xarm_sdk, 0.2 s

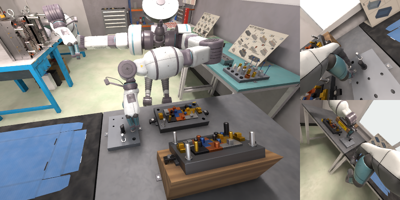R 481 -515 247, 1 0 -100, 82 57 0, 10, tips 24 37 133, 26 80 136, 9 54 93. L 853 -156 71, 4 1 -100, -95 -29 -4, 10, tips 21 -36 154, 23 -80 155, 9 -54 93. Base. Camera 1270 -65 573, -77 -1 -64, 0 100 -1
right.set_servo_cartesian([481.1, -515.3, 247.0, 179.8, 0.4, 124.8])
right.set_gripper_position(70)
right.move_thumb(23.6, 36.8, 133.1)
right.move_index(25.9, 79.8, 135.8)
right.move_middle(8.6, 54.1, 92.9)
left.set_servo_cartesian([853.2, -155.9, 70.6, -177.7, -0.3, -72.9])
left.set_gripper_position(71)
left.move_thumb(20.8, -36.3, 153.6)
left.move_index(23.5, -79.5, 154.9)
left.move_middle(8.8, -53.9, 93.2)
base.move(0.0, 0.0, 0.0)

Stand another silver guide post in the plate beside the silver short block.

right.set_servo_cartesian([481.1, -515.4, 246.8, 179.8, 0.4, 124.8])
right.move_thumb(23.7, 37.2, 133.1)
right.move_index(25.8, 78.9, 135.7)
right.move_middle(8.6, 54.3, 92.4)
left.set_servo_cartesian([853.1, -155.9, 70.8, -177.7, -0.3, -72.9])
left.set_gripper_position(38)
left.move_thumb(21.3, -41.3, 153.6)
left.move_index(23.5, -76.0, 154.9)
left.move_middle(8.8, -53.7, 93.0)
base.move(0.0, 0.1, 0.0)
